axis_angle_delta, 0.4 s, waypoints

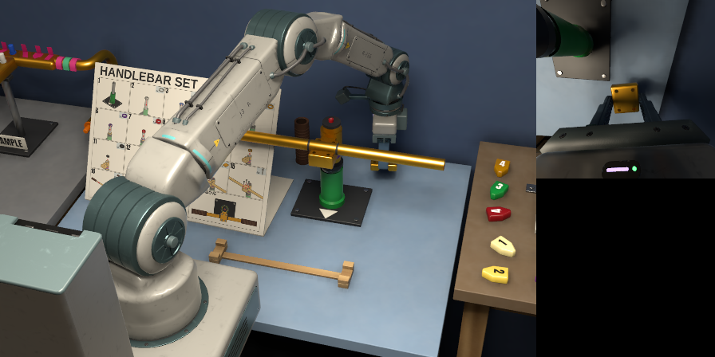R 690 -223 852, 1 0 -100, 98 18 1, 47. Base. Camera -613 -460 1860, 73 28 -63, 31 -95 -6

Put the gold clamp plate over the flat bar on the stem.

position: -5.7 2.0 15.0; rotation: -0.02 0.05 1.00 8.4; gripper: 3.7
base: 0.0 0.0 0.0
